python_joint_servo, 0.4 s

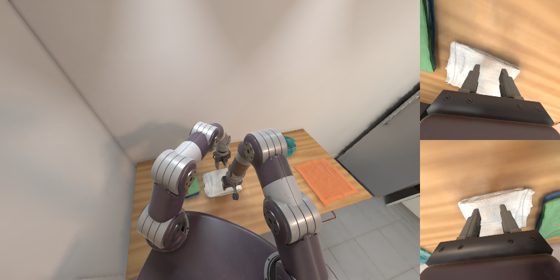R joints -36 52 1 117 12 4 -9, 367 42 891, 9 8 -99, -55 84 2, 44. L joints -8 38 47 57 3 42 -131, 486 125 891, -9 -3 -100, 70 -72 -5, 44. Torso joints 784. Base. Head 20 48. Camera 17 29 1658, 63 23 -74, 34 -94 0
right.servo_j([-0.637, 0.907, 0.014, 2.036, 0.217, 0.068, -0.160])
right.gripper.move(0.044)
left.servo_j([-0.132, 0.664, 0.829, 1.003, 0.056, 0.733, -2.280])
left.gripper.move(0.044)
torso.move(0.784)
base.move(0.000, 0.000, 0.000)
head.move(0.348, 0.837)

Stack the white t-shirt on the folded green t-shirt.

right.servo_j([-0.473, 0.667, 0.540, 1.704, 0.782, 0.143, -0.898])
right.gripper.move(0.041)
left.servo_j([-0.223, 0.858, 0.696, 0.846, 0.009, 0.871, -2.213])
left.gripper.move(0.041)
